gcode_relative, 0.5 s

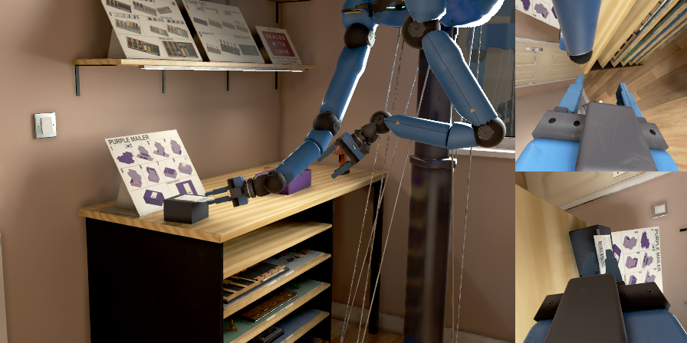R 680 -62 81, 92 -30 -25, 21 -17 96, 19. L 315 77 196, 69 -29 -66, -64 18 -75, 62. Base. Camera 1050 1853 493, -27 -95 -16, -96 27 1

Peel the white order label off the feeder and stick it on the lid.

T1 G91 G1 X3.2 Y-1.6 Z-0.7 A0.0 B0.2 C-0.1 S0.0
